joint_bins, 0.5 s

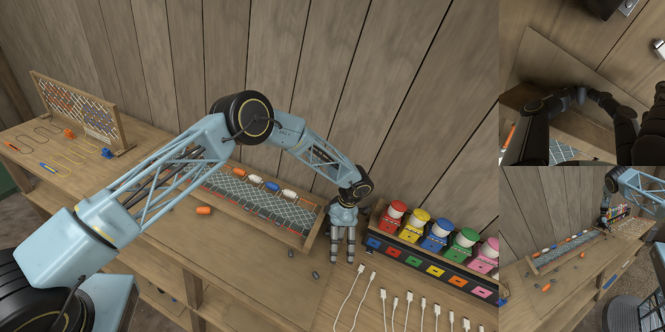R joints 40 69 -34 69 43 53 97, 518 -699 36, 3 0 -100, -100 -3 -3, 18, tips 0 -22 176, 30 124 157, 0 20 178, -30 125 157. Torso joints 603. Base. Camera -111 -324 878, 76 -4 -65, 1 -100 7

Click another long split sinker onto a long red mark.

128 128 128 128 128 128 128 1 128 133 125 128 119 135 128 120 124 128 119 135 128 128 128 128
